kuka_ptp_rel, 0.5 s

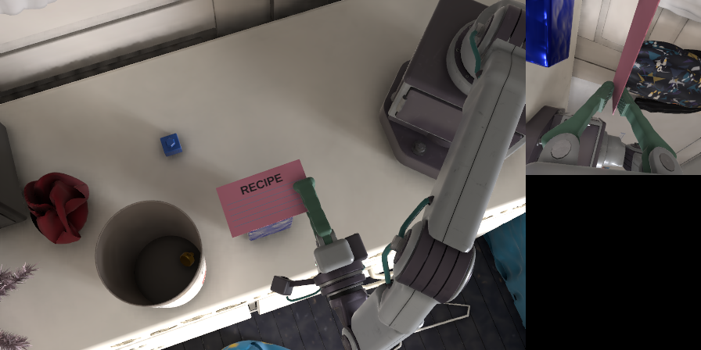R joints 1 76 92 -47 99 76, 271 -160 171, -69 -72 2, 7 -5 100, 1. Camera 496 -117 997, -25 -12 -96, -44 90 0

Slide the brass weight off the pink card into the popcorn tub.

PTP_REL {A1 -0.07, A2 12.15, A3 -11.18, A4 0.55, A5 -0.79, A6 3.93}
GRIP(0.0)
